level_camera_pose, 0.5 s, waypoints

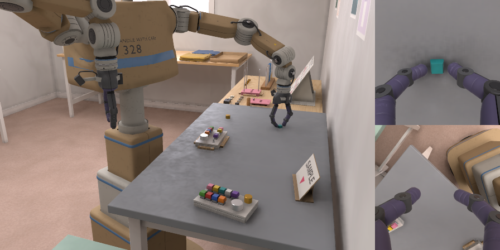R -220 316 916, 0 100 0, -38 0 93, 42, tips 0 -30 146, 0 29 146. L 417 518 1441, 0 100 0, 93 0 36, 25, tips 0 21 146, 0 -20 146. Base. Camera 1378, 0 34 94, 100 1 0
R445579479500600500462500593042t500500500i500500500 L604630610500600500593500536025t500500500i500500500 B500500500

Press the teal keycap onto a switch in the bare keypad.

L604631610500600500593500536017t500496500i500504500
